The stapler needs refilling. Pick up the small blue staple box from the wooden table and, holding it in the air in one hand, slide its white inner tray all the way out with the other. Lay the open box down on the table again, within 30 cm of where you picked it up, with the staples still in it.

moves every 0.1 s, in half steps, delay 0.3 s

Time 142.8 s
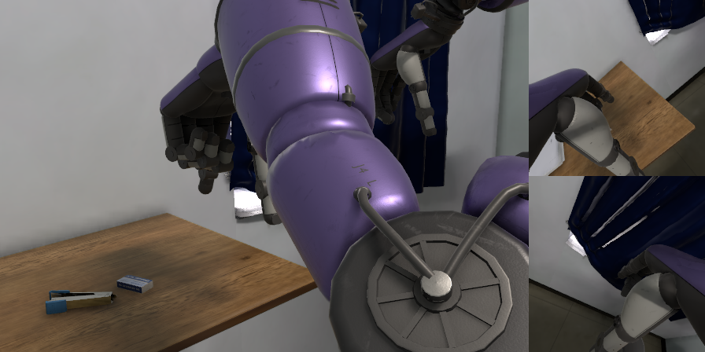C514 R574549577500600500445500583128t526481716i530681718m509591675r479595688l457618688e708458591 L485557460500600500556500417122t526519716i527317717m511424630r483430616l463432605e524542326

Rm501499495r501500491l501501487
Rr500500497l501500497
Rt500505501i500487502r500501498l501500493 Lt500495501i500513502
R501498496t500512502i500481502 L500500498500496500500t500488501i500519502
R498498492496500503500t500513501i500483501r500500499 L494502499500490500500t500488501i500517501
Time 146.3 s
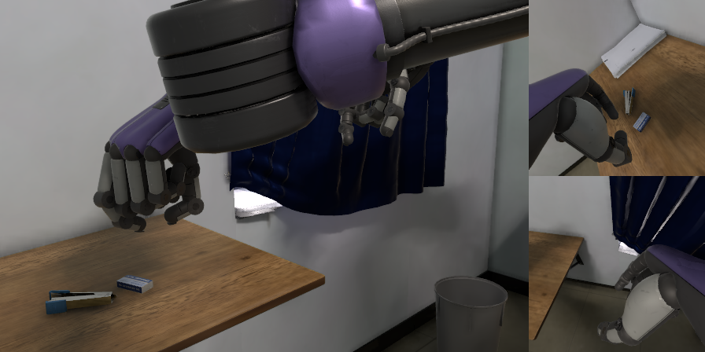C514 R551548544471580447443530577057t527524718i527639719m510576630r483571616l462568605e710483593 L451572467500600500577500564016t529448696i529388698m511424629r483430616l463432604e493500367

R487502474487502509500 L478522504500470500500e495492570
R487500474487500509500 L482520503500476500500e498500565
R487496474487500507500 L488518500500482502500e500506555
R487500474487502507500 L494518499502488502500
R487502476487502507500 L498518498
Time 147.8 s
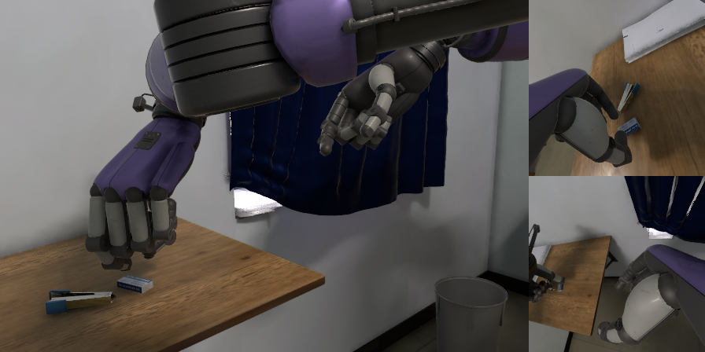C514 R538548525458553427439543566057t527524718i527639719m510576630r483571616l462568605e708503590 L443587468500600500549500587016t529448696i529388698m511424629r483430616l463432604e492498382

hold
hold
hold
hold
R503498495 L504496497
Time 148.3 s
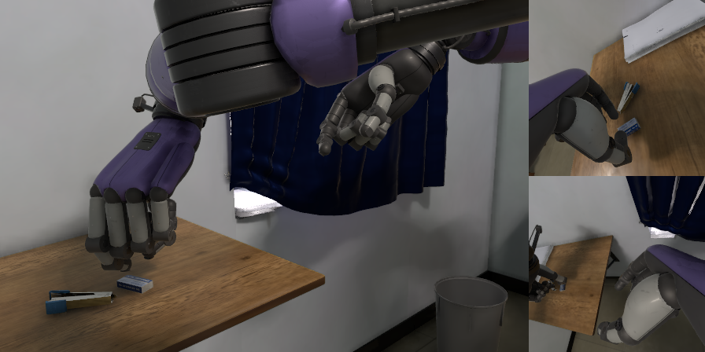C514 R538548525458553426439543566057t527524718i527639719m510576630r483571616l462568605e708504589 L443587468500600500549500587016t529448696i529388698m511424629r483430616l463432604e492498382

hold
hold
hold
R502498498 L500502498
L498508498
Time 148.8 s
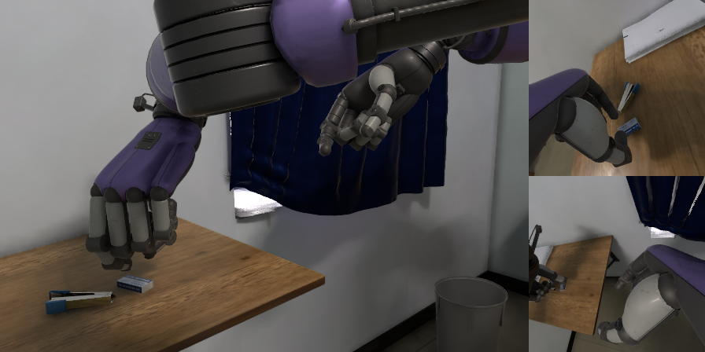C514 R538548525458553426439543566057t527524718i527639719m510576630r483571616l462568605e708504589 L443587468500600500549500587016t529448696i529388698m511424629r483430616l463432604e492498382

L497516496
L497524496
L500528498
L502526498
L502518498
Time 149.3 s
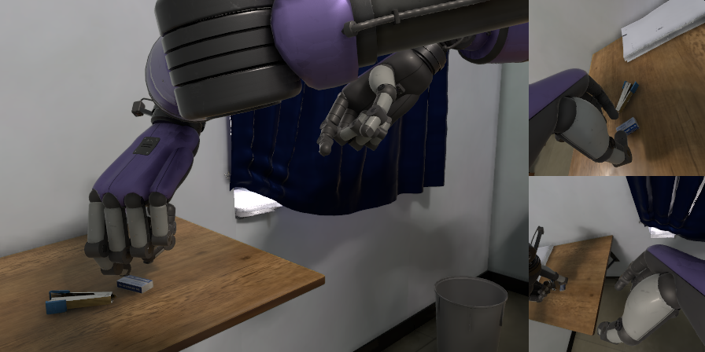C514 R538548525458553427439543566057t527524718i527639719m510576630r483571616l462568605e708504589 L442591468500600500549500587016t529448696i529388698m511424629r483430616l463432604e492500382

L502508498
L502502498
hold
hold
Lt500494500i501504500
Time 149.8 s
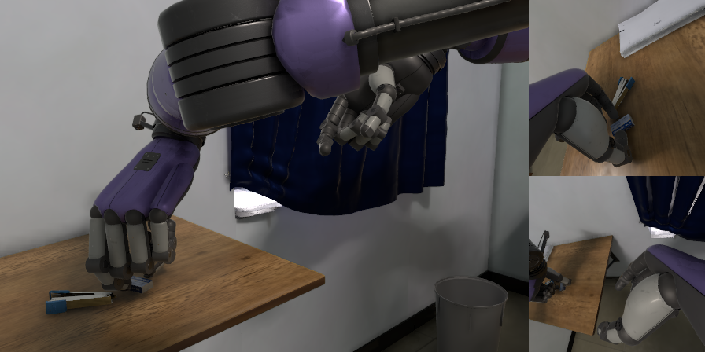C514 R538547525458553426439543566057t527524718i527639719m510576630r483571616l462568605e708504589 L442596468500600500549500587016t529448696i529388698m511424629r483430616l463432604e492502383

Li501505500
Li501505500
Lt500498500i500505500
Li500505500
Lt500499500i500506500
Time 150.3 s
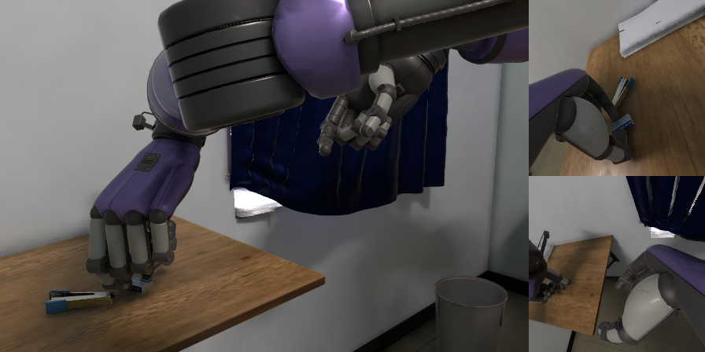C514 R538548525458553426439543566057t527524718i527639719m510576630r483570616l462568605e708504589 L442596468500600500549500587009t529443696i530392698m511424629r483430616l463432604e492502382

Lt500498500i500501500
Lt500500499i500502498r500500499
Lt501497498i501504497m500500496r500499496l500499496
Lt501495497i501507496m500501494r500500495l501499495
Lt501494498i501506498r500500495
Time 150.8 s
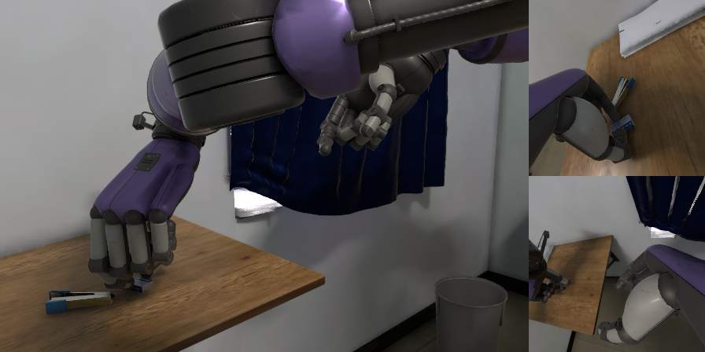C514 R538548525458553426439543566057t527524718i527639719m510576630r483571616l462568605e708504589 L442596468500600500549500587006t529442696i530395698m511424630r483430616l463432604e492502382

Lt501493498i501507498m500500494r500500495l501499496
Lm500500494r500499495l501499496
Lt501492497m500500495r500499495l501499496
Li501507497m500500495r500499495l500499496
Lm500500495r499499495l500499496
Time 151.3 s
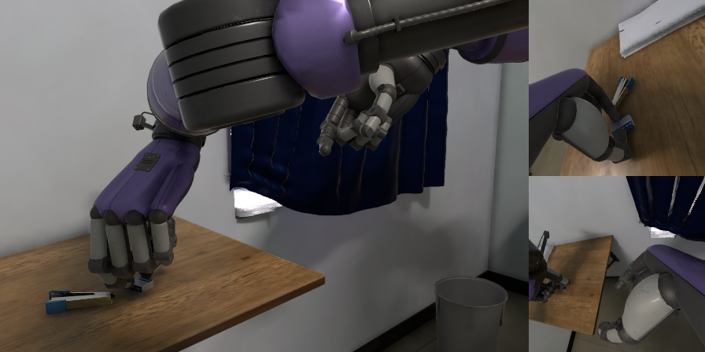C514 R538548525458553426439543566057t527524718i527639719m510576630r483570616l462568605e708504589 L442596468500600500549500587006t530442696i531396698m511424620r483429608l463430597e492502382

L502496498m500500495r499499495l500499496
L502494500m500499495r499499496l500499496
L502488500r500498497l500499497
L502482498m500498498l500499498
R504498497498500500500 L502476498m500498499r500497499
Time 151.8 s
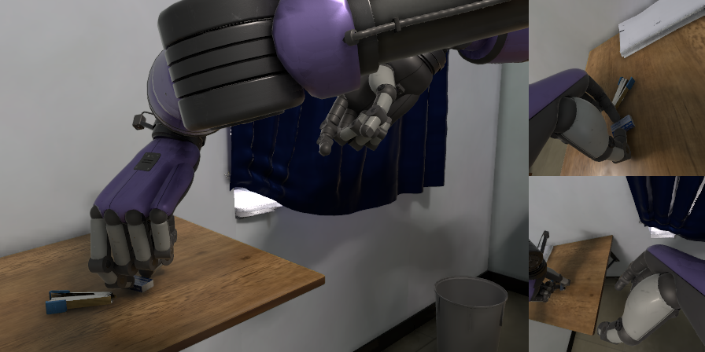C514 R538548525458553426439543566057t527524718i527639719m510576630r483570616l462568605e708504589 L442595468500600500549500587006t530442696i531396698m511424612r483428600l462428591e492502382

L502472500500502498500
R502498500496500503500 L506472501500508498500e499490516
L513474502500516500500
R502500500496498501500 L519478504500524500500
R502500498494498501500 L523482506502530500500
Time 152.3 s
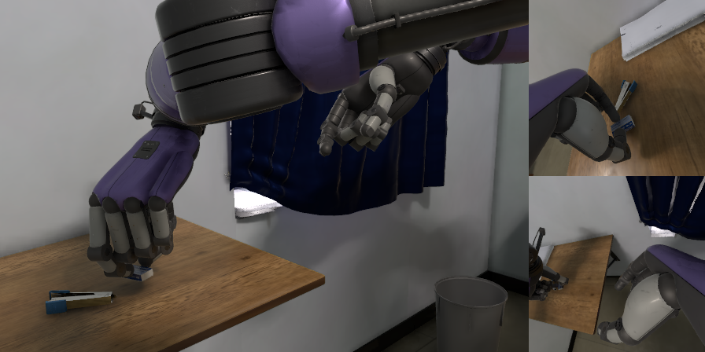C514 R538547525457551425438544565057t527524718i527639719m510576630r483570616l462568605e709505590 L442589468500600500552500586007t530442696i531396698m511421610r483425598l461427589e492499381

R502500500494500503500 L526488507502532500500
R502500500496500503500 L528488507502534500500
R504500499496500503500 L528486509502534500500
R502500498494500503500 L528486507502534500500
R502500498494498501500 L528488507502534500500
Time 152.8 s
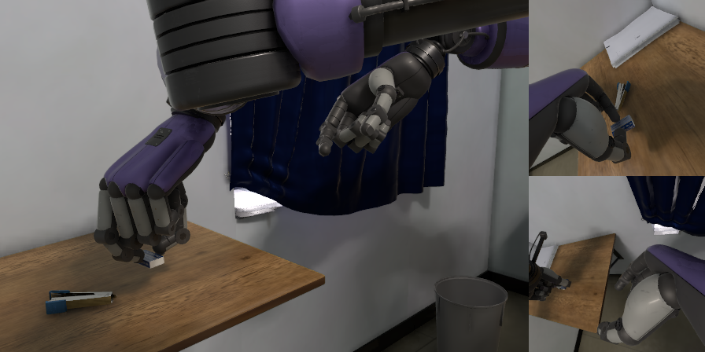C514 R538547525458547423436545562057t527524718i527639719m510576630r483570616l462568605e710507589 L449585470500600500574500567007t530442696i531396698m511421610r483425598l461427589e492496372

R502498500496498501500 L528488507502536500500e501492484
R502498498496500503500 L526486507502536500500e501488484
R502498498496500503500 L526486507504534499500
R502500498496500503500 L528486509504534499500
R502500498494498503500 L528488507502534500500
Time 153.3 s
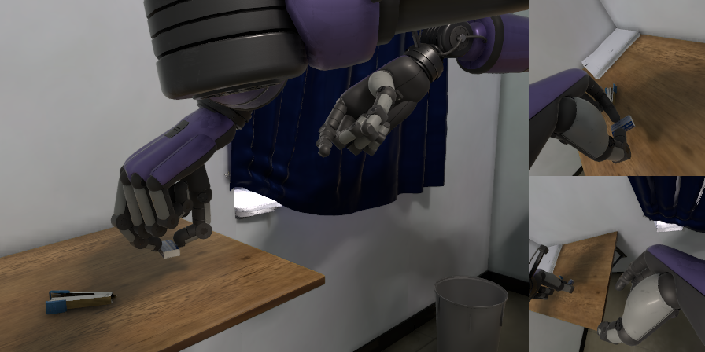C514 R538548525458543420435547559057t527524718i527639719m510576630r483570616l462568605e711510589 L456582473499600501593501537007t530442696i531396698m511421610r483425598l461427589e492492362

R504500497 L528488507502534500500
R502500500496500501500 L528488507504534499500
R502498500494500501500 L528486507504534499500
R502500498494500503500 L526486507504534499500
R502500500496500503500 L526488507504536499500
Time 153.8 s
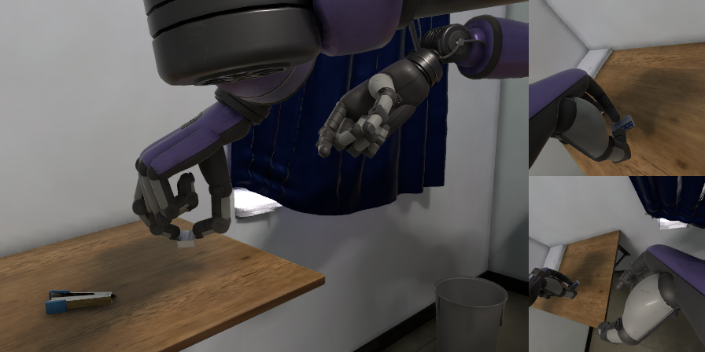C514 R538548525459538417433549556057t527524718i527639719m510576630r483570616l462568605e712513589 L463579476498600502600502503007t530442696i531396698m511421610r483425598l461427589e494489351

R502500498496498503500 L528486507504536499500
R502498498494498503500 L525486505504534501500
R502498498494500501500 L526486507504534501500
R502500498496500501500 L526486507504534499500
R498502490496500503500 L525486505504534499500
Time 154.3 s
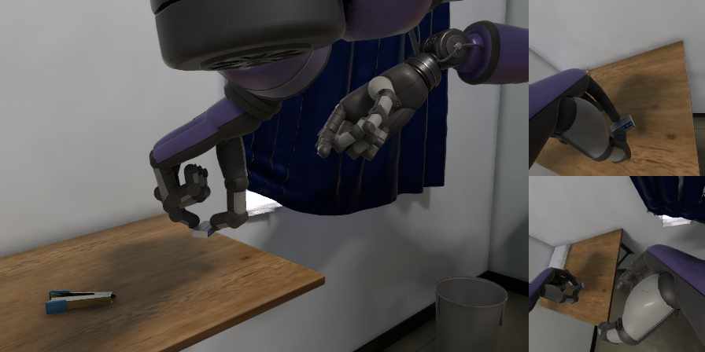C514 R538548525459533415431550553057t527524718i527639719m510576630r483570616l462568605e713517588 L471575478498600503595503468007t530442696i531396698m511421610r483425598l461427589e497486341

R490508480494500503500 L525488505504534499500
R482512469494498503500 L528488507504534501500
R473516454 L526486507504534501500
R467520445496500501500 L526486507502534500500
R464520438494502501500 L526486507502536500500
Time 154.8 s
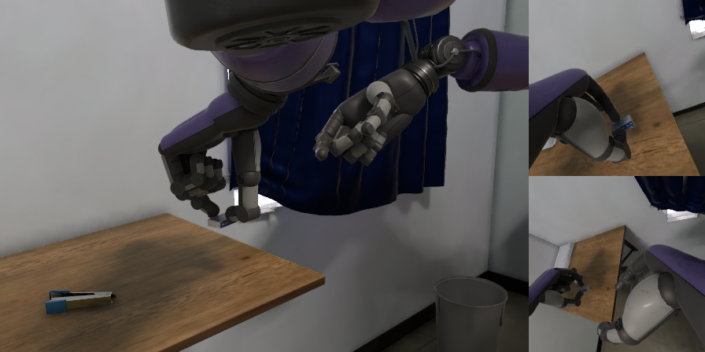C514 R535549521460528413429551549057t527524718i527639719m510576630r483570616l462568605e711521585 L478572481498600504578504437007t530442696i531396698m511421610r483425598l461427589e501483332

R462524438496502503500 L526486507504534499500
R461524434496502503500 L523486506504532499500
R460524430 L523488506504532499500
R464522430498504500500 L520490506504526499500
R467518433498504502500 L513492504502516500500
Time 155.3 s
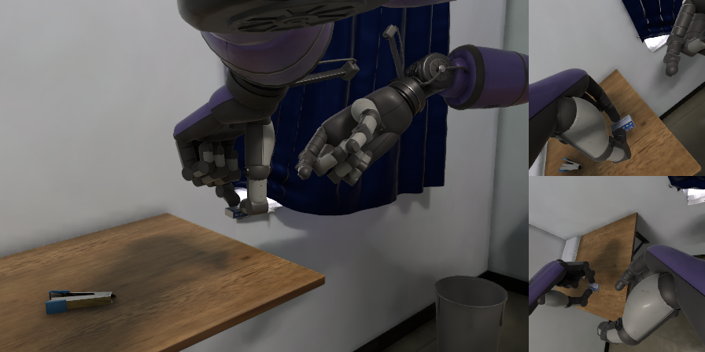C514 R525555505462523411427552545057t527524718i527639719m510576630r483570616l462568605e699527575 L485569484497600504551505414007t530442696i531396698m511421610r483425598l461427589e503481327

R474514442e460498471 L508494500502508498500
R483510454e465476488
R491504473e475472497 L502498498502500498500
R497502484e483480495 L502498498
Re487490494
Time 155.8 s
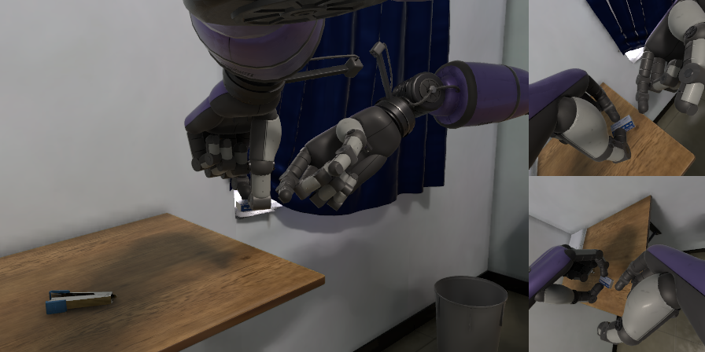C514 R516561488461521410427552544057t527524718i527639719m510576630r483570616l462568605e689527568 L489568485498600506538506408007t530442696i531396698m511421610r483425598l461427589e504480325

hold
R502498500502500498500
hold
hold
R499500496500500502500
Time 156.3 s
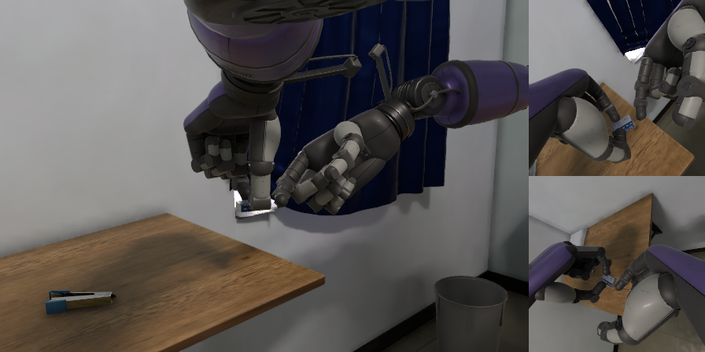C514 R515561487460521411427552545057t527524718i527639719m510576630r483570616l462568605e687523569 L489568485498600506538506408007t530442696i531396698m511421610r483425598l461427589e504480325

R497500496498500502500
R497502496496498503500e493522483
R495502495497498505500e491518483
R493500495e489508484
R491498496e487502486
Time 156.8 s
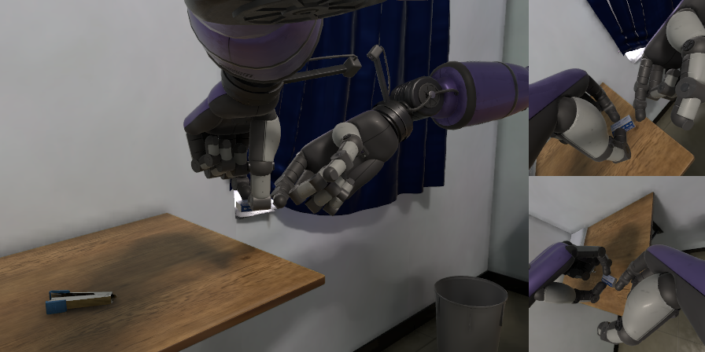C514 R514562486461520410426552543057t527524718i527639719m510576630r483570616l462568605e687524568 L489568485498600506538506408007t530442696i531396698m511421610r483425598l461427589e504480325

R495496495e488502488
R499498494e491508487
Re494510489
R502496498
hold
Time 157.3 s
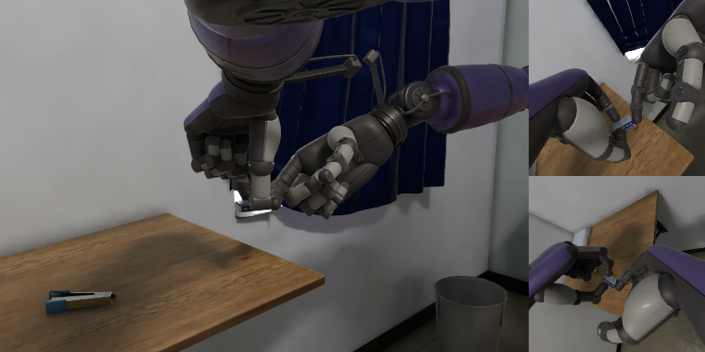C514 R512562485462518410425551542057t527524718i527639719m510576630r483570616l462568605e685523566 L489568485498600506538506408007t530442696i531396698m511421610r483425598l461427589e504480325

Ri499500500
Rt499505500i499496500
R508496498t500511496i500488493
R513498502t500512491i500488491
R516498507t500510489i501489486
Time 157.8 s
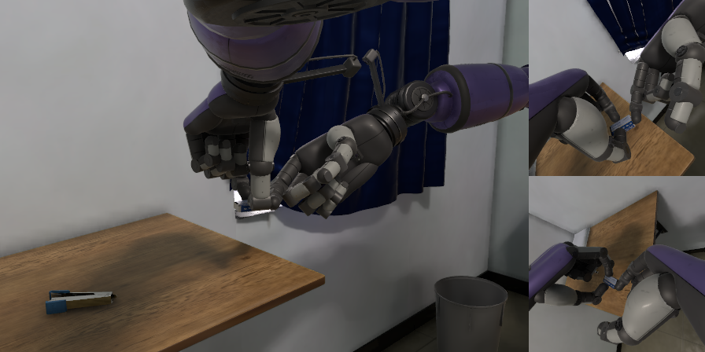C514 R512562485461518410425551542056t526525718i526638719m510576630r483570616l462568605e684523567 L489568485498600506538506408007t530442696i531396698m511421610r483425598l461427589e504480325

R515498513t500504493i503488485
R507496523t500500499 L502498498500504502500
R496496533500500502500t501502498i501497494 L504498497500510502500
R488496545500502502500t502505492i500498499 L507500495500518500500
R486498554500504502500t502510493i500497499e494508489 L509502494500524500500
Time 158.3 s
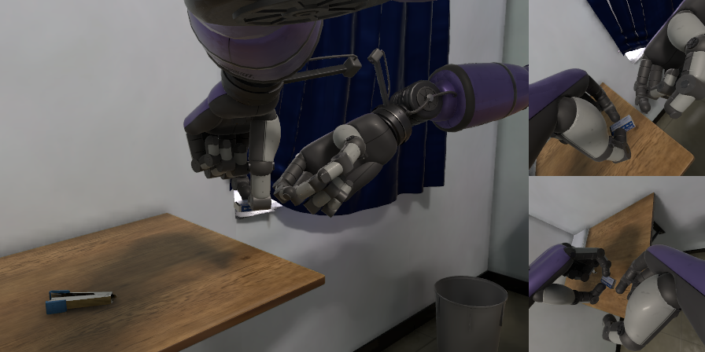C514 R514562489461519410426551543031t527539707i529617699m510576630r483570616l462568605e687523569 L489568485498600506536507407007t530442696i531396698m511421610r483425598l461427589e504480325

R486498556501504504500t500507501i501492498m500500496r500500496l501500497e493500493 L511502494502528500500
R488496553503502506500t500499502i500499500m501500500r499500500l501500500e493516485 L513500493502534500500
R493504540503500506500t500500494m500500501r500500501e494528481 L513502491500536500500
R495504525504500509500t501501492r500500502e494528479 L513502493500536498500
R500508508504498509500t501504494e494528479 L515502493500536498500
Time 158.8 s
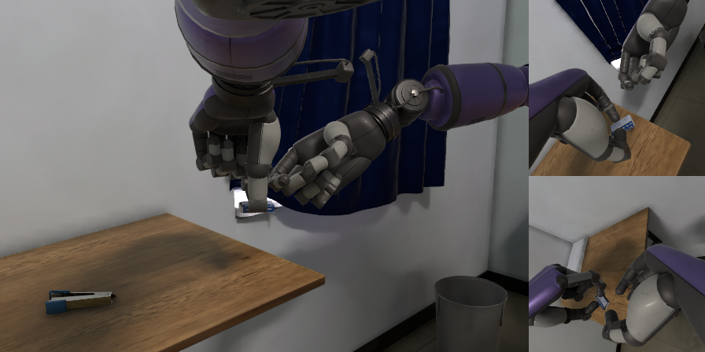C514 R510562504459518410424548544021t528546704i530612697m511576627r483570614l463568603e688523569 L491569484498600507512507401007t530442696i531396698m511421610r483425598l461427589e505479323

R504504497504498509500e496528480 L513502493502536498500
R506508491506500509500t500502499i500495498m500500498r500500498l500500498 L515502493500536498500
R506508489506500509500t500501500i499500500m500500501r499500500l501500500e499526482 L513502493500536498500e477512551
R508508488504496509500m500500501r500500501l501500500e494528479 L513502493498536498500
R506506491504496509500r500500501l500500501e493530477 L513502495498536500500
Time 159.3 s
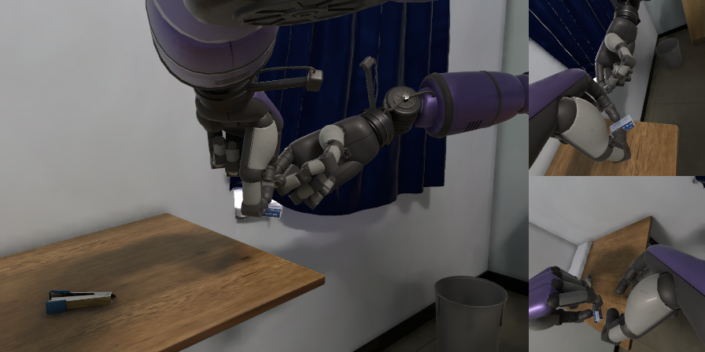C514 R510564507461519410419540544020t529549695i530614698m511576629r483570615l463568604e688527568 L495570482500600508475507403007t530442696i531396698m511421610r483425598l461427589e503481326

R506506491504496509500e495530476 L515504493498536500500
R506504489504496509500e495530474 L515502493498536498500
R506506489506496509500e493532473 L515502493498536498500
R506508489506498509500e493532475 L513504495496536501500
R506506491505498507500l501500500 L515504493496538501500
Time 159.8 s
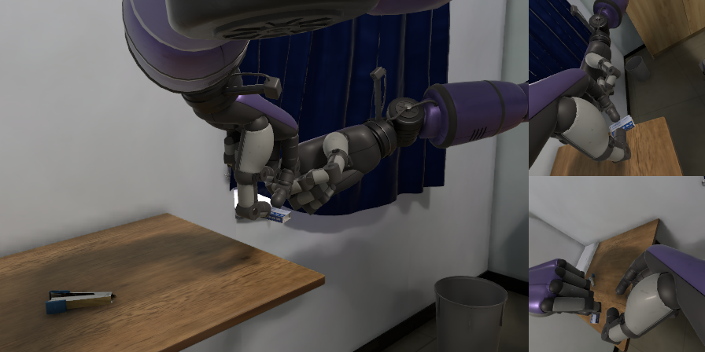C514 R511567504463519409414530542019t529550696i529615698m511576630r483570616l462568604e690531566 L498570481502600508442507419007t530442696i531396698m511421610r483425598l461427589e500482334

R506506491505496507500 L515502493496538501500
R506506491506496509500 L515504493496536501500
R506508491504496509500 L515504495496536501500
R507506493503496507500 L515504495494538501500
R507506493505496507500e491522473 L515502495494538501500
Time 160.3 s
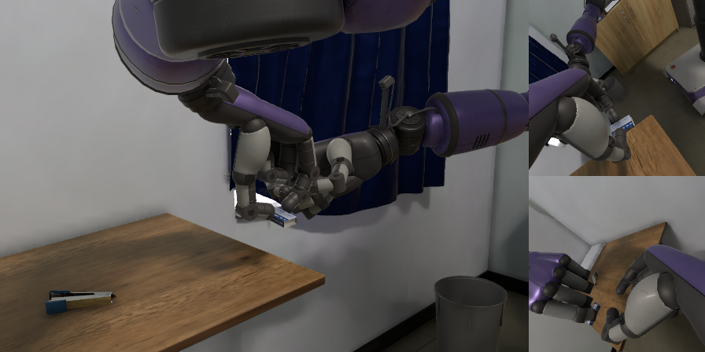C514 R512570502464522409411520540019t529549696i529615698m511576630r483570616l463568604e691536564 L502572480503600507417506445007t530442696i531396698m511421610r483425598l461427589e496486344

R505506493506496509500e489516476 L515502493496536503500
R507508493506496509500 L515502493496536503500e485510578
R506508491505496507500 L517504493494538503500
R504506491505498507500 L515502495494538503500
R504504487505498507500 L515502493494538503500
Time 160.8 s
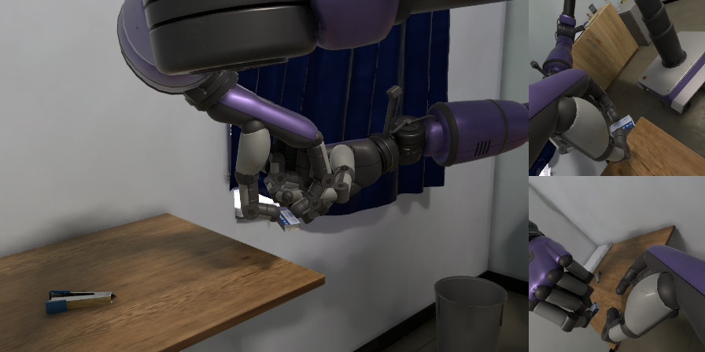C514 R514573500466524409408510537019t529549696i529615698m511576630r483570616l463568604e691541560 L506573478504600505403505478007t530442696i531396698m511421610r483425598l461427589e493488356

R506506477505498505500 L515502493496536503500
R503504465505500505500 L515504495496536503500
R500504459 L513502495494534503500
R499502453502502502500 L511502496494526503500
R496502456502504502500 L509500496496520501500e497504558
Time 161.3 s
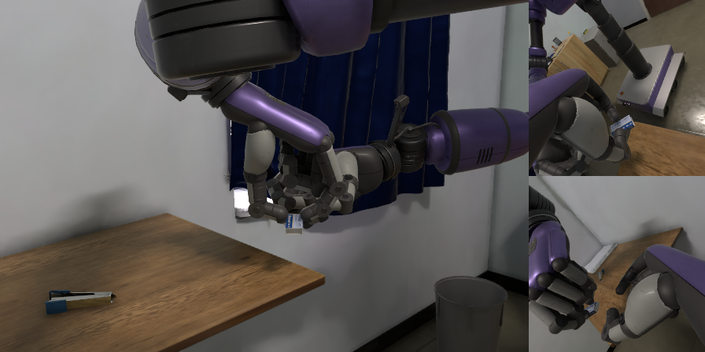C514 R514575496466527410407503536019t529549696i529615698m511576630r483570616l463568604e692545557 L509574477503600504401502514007t530442696i531396698m511421610r483425598l461427589e491490369

R494500460 L507500495496512501500
R496498468 L504498497498506502500
R498498480
R498498490
R499496496
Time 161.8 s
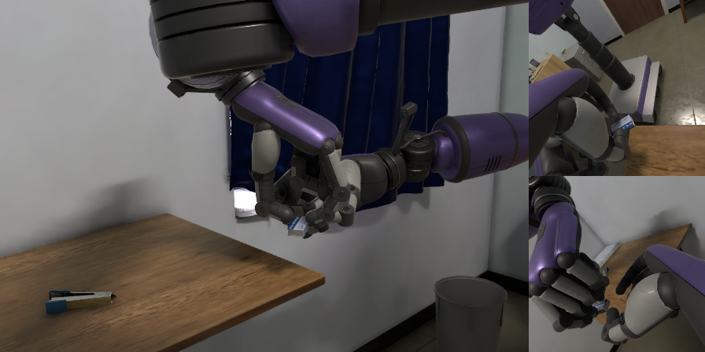C514 R513577485465527411407501537019t529549696i529615698m511576630r483570616l463568604e690545555 L511574476502600501405502531007t530442696i531396698m511421610r483425598l461427589e491490375

R502496498
hold
hold
hold
hold
hold
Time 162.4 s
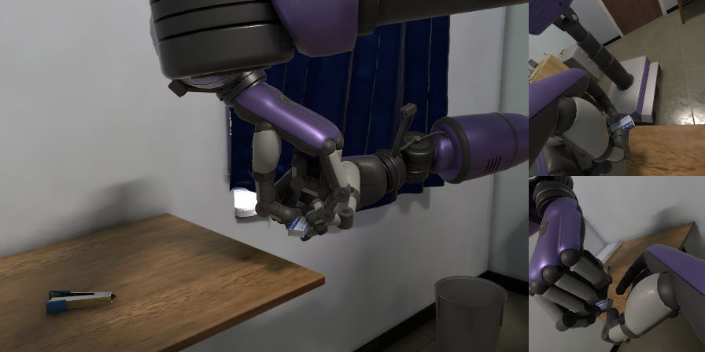C514 R512577484465528411407501537019t529549696i529615698m511576630r483570616l463568604e689545555 L511575476502600501405502531007t530442696i531396698m511421610r483425598l461427589e491490375

R502494500
hold
hold
hold
R501496494
R500496488
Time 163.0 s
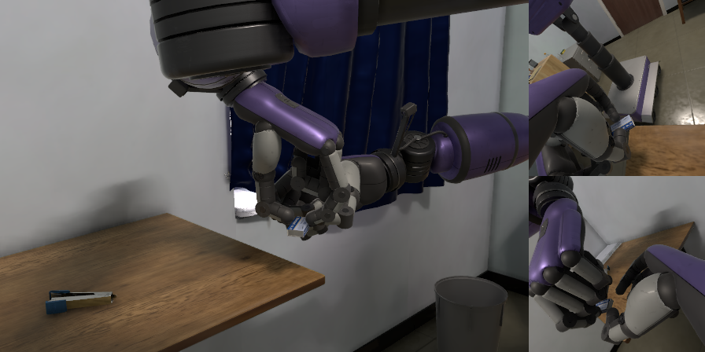C514 R512577484465528411407501537019t529549696i529615698m511576630r483570616l463568604e689545555 L511575476502600501405502531007t530442696i531396698m511421610r483425598l461427589e491490375

R497498482502502500500
R496498478
R496496478
R499496484502500500500
hold
